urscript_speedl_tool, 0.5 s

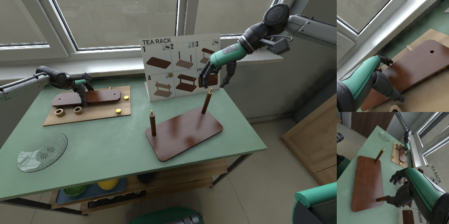R 172 283 391, 0 100 0, -100 0 7, 42, tips 14 18 125, 24 75 126, 7 75 126, -10 40 66, -22 40 59. L -400 461 507, 0 100 1, 16 1 -99, 96, tips 15 12 123, 24 -106 124, 6 -106 125, -10 -40 66, -21 -39 60. Base. Head -11 41. Camera 494, 2 75 67, 100 -2 0

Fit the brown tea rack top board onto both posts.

speedl(in_tool([0.000, 0.000, 0.000, 0.00, 0.00, 0.00]), a=5) # right
rq_move(143) # right
set_thumb([0.000, 0.000, 0.000]) # right
set_index([0.000, 0.000, 0.000]) # right
set_middle([0.000, 0.000, 0.000]) # right
set_ring([0.000, 0.000, 0.000]) # right
set_little([0.000, 0.000, 0.000]) # right
speedl(in_tool([0.000, 0.000, 0.000, 0.00, 0.00, 0.00]), a=5) # left
rq_move(30) # left
set_thumb([0.000, -0.016, 0.002]) # left
set_index([0.001, 0.027, 0.002]) # left
set_middle([0.000, 0.016, 0.000]) # left
set_ring([0.000, 0.000, 0.000]) # left
set_little([0.000, 0.000, 0.000]) # left
set_base([0.000, 0.000, 0.000])
set_head([0.00, 0.00])
